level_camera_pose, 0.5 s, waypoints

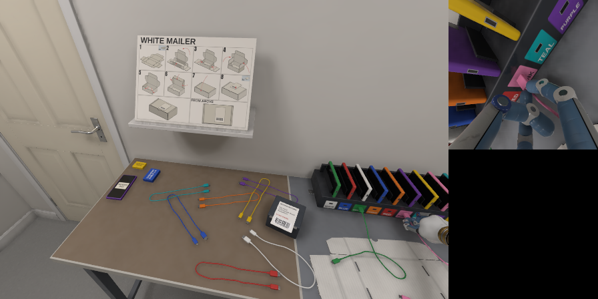R 716 671 464, 15 57 81, -10 82 -56, 17, tips 0 27 99, 10 7 147, -5 8 144. Base. Camera 720, 0 60 80, 100 0 0
R679668366515557581490582444017t500500500i500500500m500500500 B500500500

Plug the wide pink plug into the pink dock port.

R679668367514557581490582444028t500501502i508502501m493504500
